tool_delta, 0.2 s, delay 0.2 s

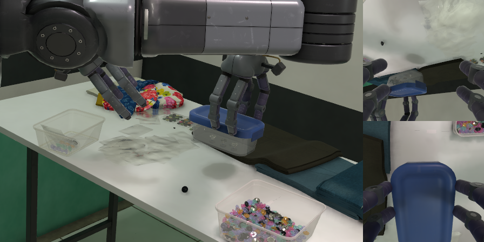R 175 469 1280, 0 100 1, -59 1 -81, 91, tips 22 -55 176, 22 55 176, -22 55 176, -22 -55 176. L -76 454 1316, 67 73 15, -22 0 98, 108, tips 22 63 176, 22 -64 176, -22 -64 176, -22 64 176. Camera 626, 4 36 93, 99 -10 0

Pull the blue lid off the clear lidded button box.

R453506499500500467485t500529496i500458492m500458492r500542492 L500500500500500500501t500500500i500500500m500500500r500500500
